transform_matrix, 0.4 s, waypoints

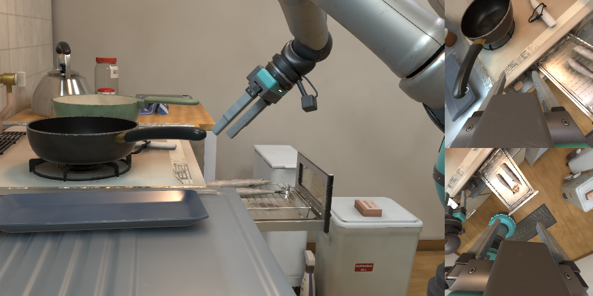R 438 -190 1109, 0 0 -100, 0 -100 0, 80. L 457 105 885, 60 30 -74, 18 -95 -25, 59. Camera -108 885 1061, 58 -79 -21, -80 -60 4
right matrix: 1.000 0.001 0.000 0.438 0.001 -1.000 0.000 -0.190 0.000 0.000 -1.000 1.109; gripper: 0.080
left matrix: 0.782 0.177 0.598 0.457 -0.017 -0.953 0.303 0.105 0.623 -0.247 -0.742 0.885; gripper: 0.059

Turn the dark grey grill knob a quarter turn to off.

right matrix: 1.000 0.000 0.000 0.438 0.000 -1.000 0.000 -0.190 0.000 0.000 -1.000 1.109
left matrix: 0.425 0.444 0.788 0.456 0.031 -0.878 0.478 0.064 0.904 -0.179 -0.387 0.762
